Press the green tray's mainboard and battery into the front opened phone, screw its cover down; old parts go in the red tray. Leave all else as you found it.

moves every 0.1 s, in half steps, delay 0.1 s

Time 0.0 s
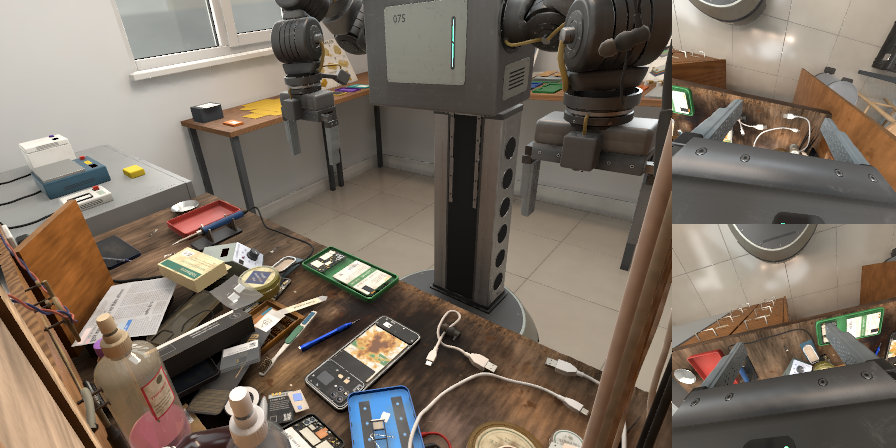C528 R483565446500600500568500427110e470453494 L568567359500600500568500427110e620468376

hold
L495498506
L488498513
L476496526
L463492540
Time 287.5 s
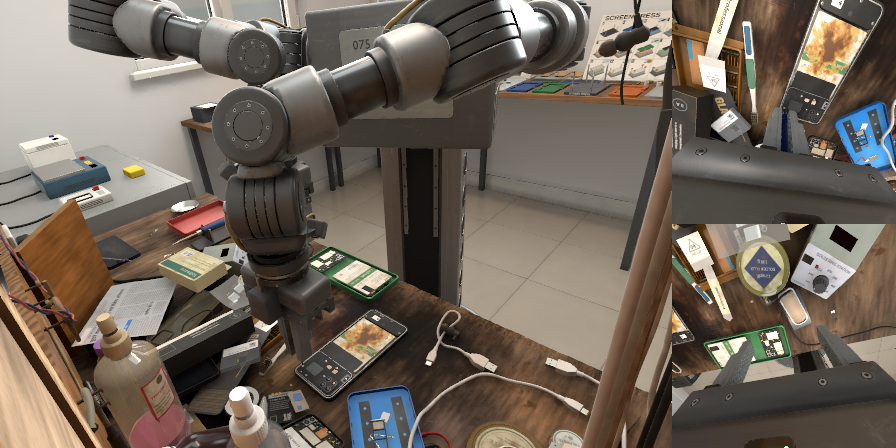C528 R471586409500600500432500573088e416492419 L477598347500600501571501429008e533511365

L500496500500618500500
L500498500500618500500
L500500500500618500500e499488504
L501500501500618500500e499498501
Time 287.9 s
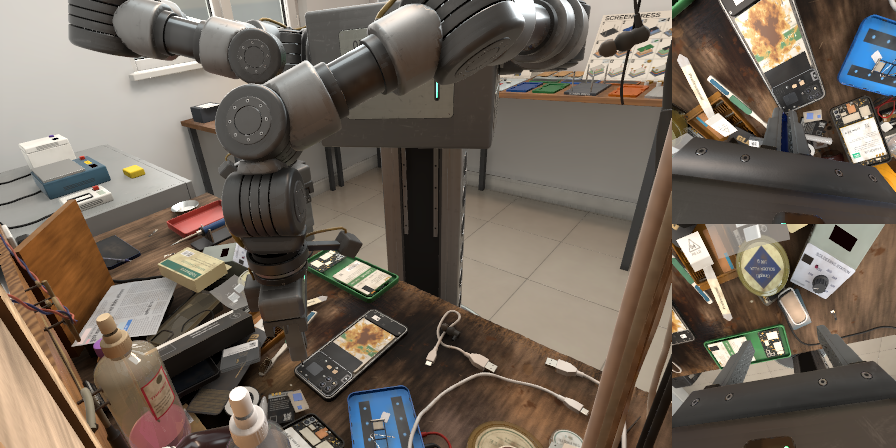C528 R471586409500600500432500573088e416492419 L477598347501600501496501400008e532505367

L500500500500618500500e500502500
L500500500500618500500e500500500
L500500500500618500500e500500500
L500500500500618500500e506498497
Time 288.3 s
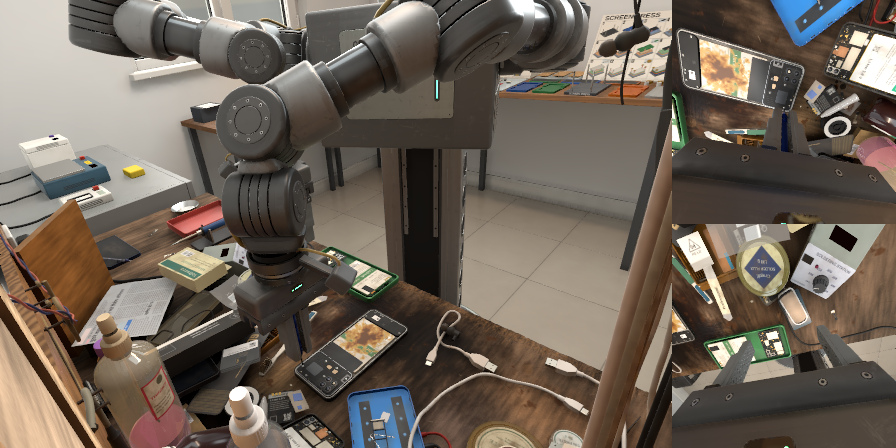C528 R471586409500600500432500573088e416492419 L477598347501600500423501436008e532505367

L500500500500618500500e504496498
L500500500500618500500e506498497
L500500500500618500500e501500499
L500500500500620500500e501500499
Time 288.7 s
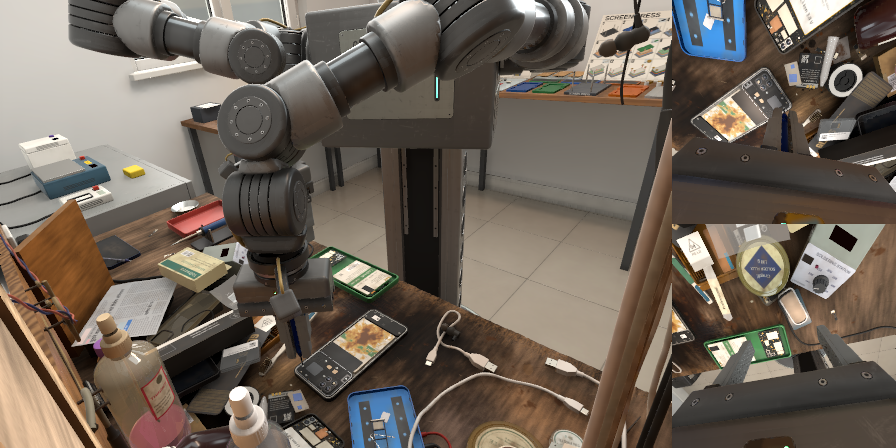C528 R471586409500600500432500573088e416492419 L477598347500600499401501515008e532504367

L500500500500618500500e504496498
L501500501500618500500e504496498
L501498501500618500500e501500499
L500498500500620500500e501500499
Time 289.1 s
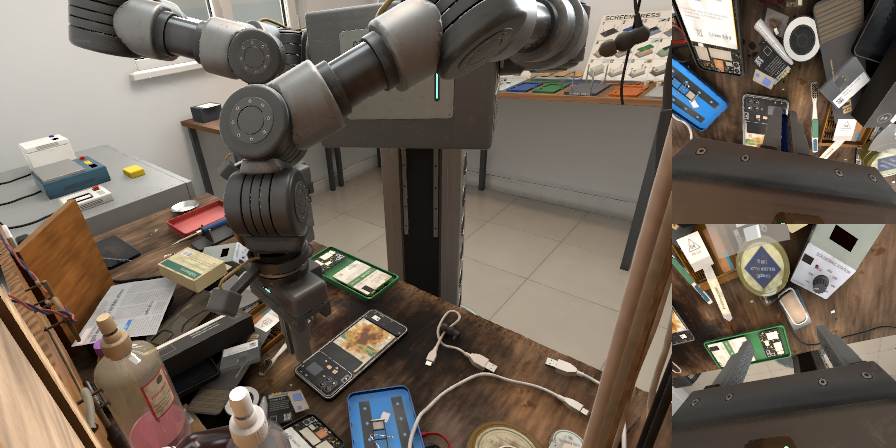C528 R471586409500600500432500573088e416493419 L477598347500600499445501584008e533504367

L500500500500618500500e501500499
L500500500500618500500e500498500
L500500500500618500500e500500500
L500500500500618500500e500500500
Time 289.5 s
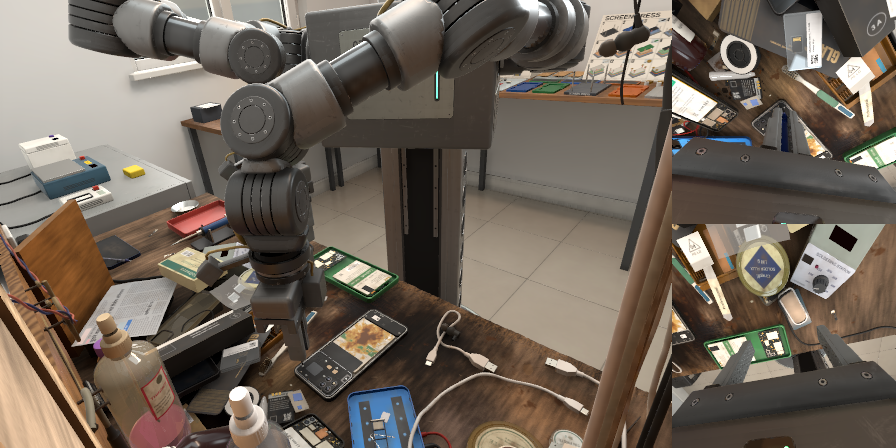C528 R471586409500600500432500573088e416493419 L477598347500600499537501593008e533504367

L500500500500612500500e501502499
L500502500500570500500
L500504500501528499500
L500504500
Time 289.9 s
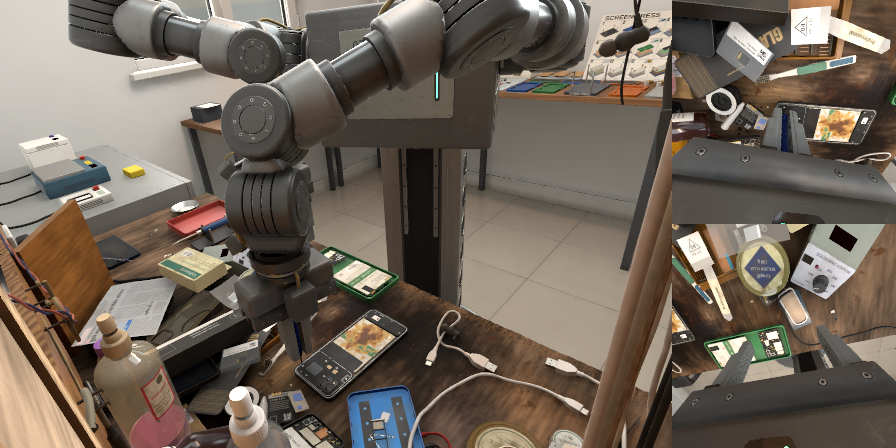C528 R471586409500600500432500573088e416492419 L477598347499600500584501555008e533504367

L500502500500500500500
hold
hold
hold
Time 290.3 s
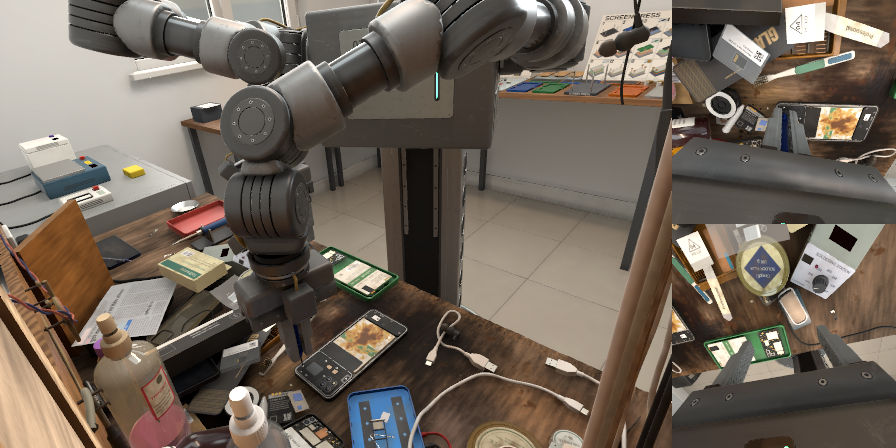C528 R471586409500600500432500573088e416493419 L477598347500600500585500553008e533504367

hold
hold
hold
L500502500500492500500
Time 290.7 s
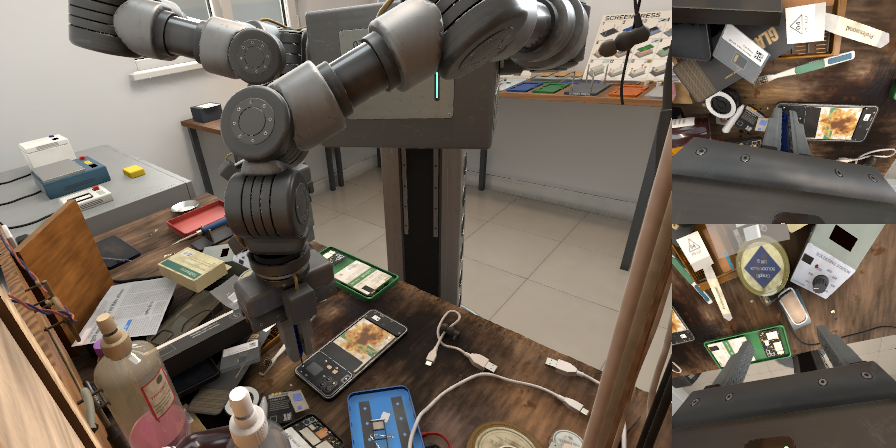C528 R471586409500600500432500573088e416493419 L477598347500600500585500553008e533504367

L500504500500484500500
L500502500500478500500
L500504500500472500500
L500504500500442500500
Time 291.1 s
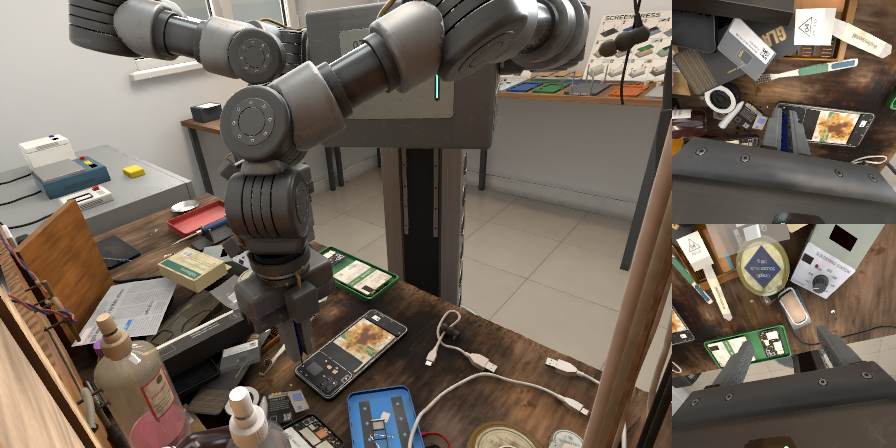C528 R471586409500600500432500573088e416492419 L477598347500600500576500565008e533505367

L500504500500410500500
L500504500500392500500
L500504500500388500500
L500504500500386500500e501522496
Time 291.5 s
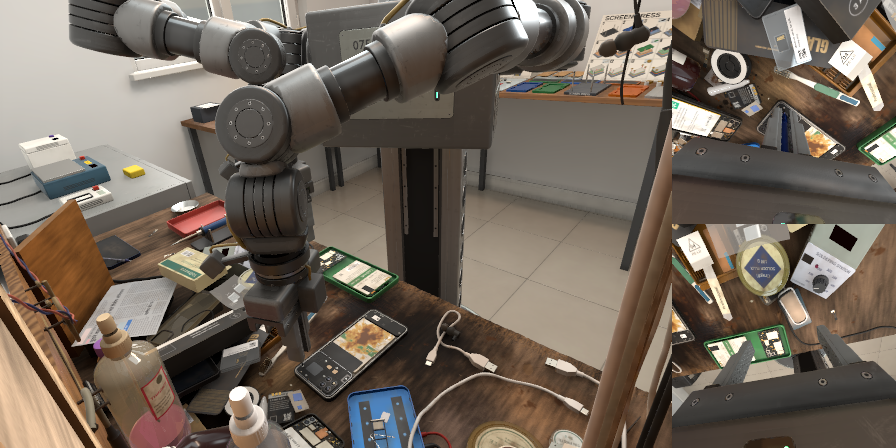C528 R471586409500600500432500573088e416492419 L477598347500600499527501596008e533508366

L501504501500386500500e504508496
L500504500500388500500e501502499
L500504500500390500500e501502499
L500504500500388500500e500500500
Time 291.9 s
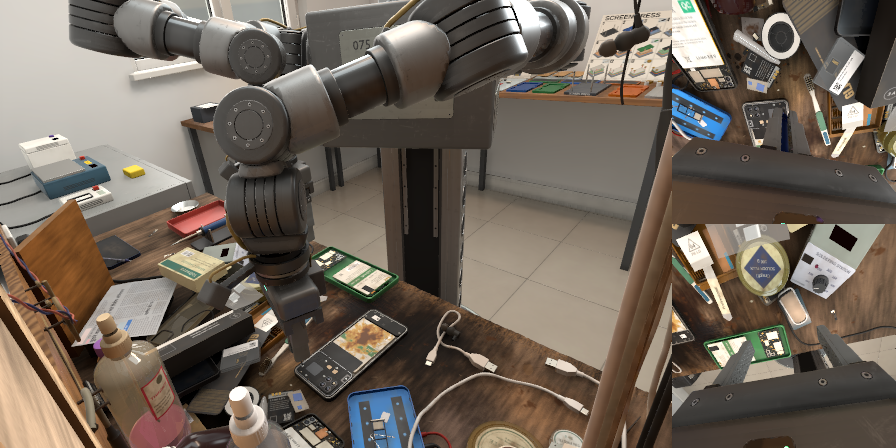C528 R471586409500600500432500573088e416493419 L477598347500600499442500581008e533511365

L500504500500388500500e500500500
L500504500500388500500e500502500
L500504500500396500500e500502500
L501504499500432500500
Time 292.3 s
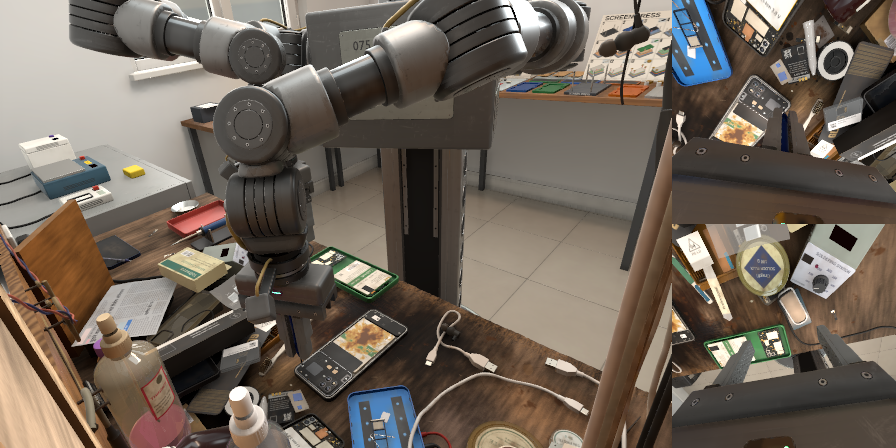C528 R471586409500600500432500573088e416493419 L477598347500600499401500517008e533510365

L501504499501472499500
hold
hold
hold
